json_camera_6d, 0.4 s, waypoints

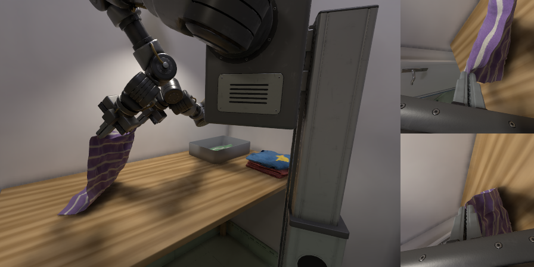R -256 -40 806, -73 57 39, 62 78 1, 2. L -309 -1 620, -73 57 39, 62 78 2, 2. Base. Camera 391, 2 -98 -21
{"right": {"position": [-0.256, -0.040, 0.806], "rotation": [0.299, -0.247, 0.922, 0.620, 0.785, 0.010], "gripper": 0.002}, "left": {"position": [-0.309, -0.001, 0.620], "rotation": [0.294, -0.254, 0.921, 0.623, 0.782, 0.017], "gripper": 0.002}, "base": [0.000, 0.000, 0.000]}

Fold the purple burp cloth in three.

{"right": {"position": [-0.251, -0.067, 0.800], "rotation": [0.354, -0.190, 0.916, 0.520, 0.854, -0.024], "gripper": 0.000}, "left": {"position": [-0.321, -0.031, 0.619], "rotation": [0.357, -0.189, 0.915, 0.523, 0.852, -0.028], "gripper": 0.000}, "base": [0.000, 0.000, 0.000]}
